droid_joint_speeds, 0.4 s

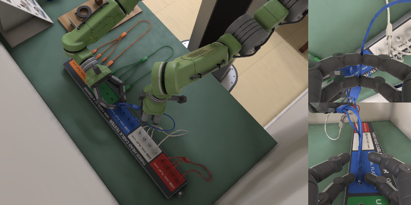R joints 14 17 30 24 106 -104 15, 598 -82 67, 22 93 -28, 97 -23 -2, 25, tips 18 -20 147, 18 20 147, -18 15 146, -18 -15 147. L joints -16 7 56 46 140 128 7, 572 29 127, 8 -12 -99, 81 58 0, 0, tips 18 9 131, 18 -5 132, -18 -7 132, -18 7 132. Torso joints 735. Base. Camera 829 185 980, -32 -17 -93, -61 79 6

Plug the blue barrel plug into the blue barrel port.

[0.00, 0.00, 0.00, 0.00, 0.00, 0.00, 0.00, 0.80, 0.000, 0.000, 0.000, 0.000, 0.000, 0.000, 0.000, 0.000, 0.000, 0.000, 0.000, 0.000, 0.00, 0.00, 0.00, 0.00, 0.00, 0.00, 0.00, 1.00, 0.000, 0.000, 0.000, 0.000, 0.000, 0.000, 0.000, 0.000, 0.000, 0.000, 0.000, 0.000, 0.000, 0.000, 0.000, 0.000]
